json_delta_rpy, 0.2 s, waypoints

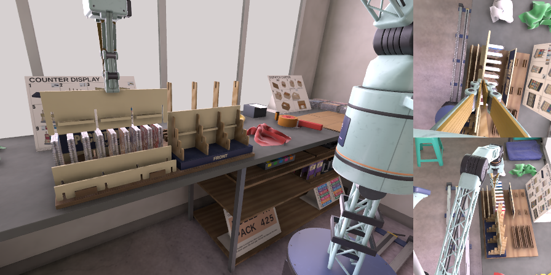R 761 598 282, 2 0 -100, 87 -49 2, 4. Base. Camera 258 1009 354, 42 -84 -34, -89 -46 4

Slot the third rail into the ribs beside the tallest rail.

{"arm": {"position": {"x": -38.4, "y": -8.5, "z": 1.2}, "rotation": {"roll": 0.1, "pitch": 0.9, "yaw": 0.0}, "grip": 0.00}, "base": {"forward": 0.0, "left": 0.1, "turn_left": 0.0}}
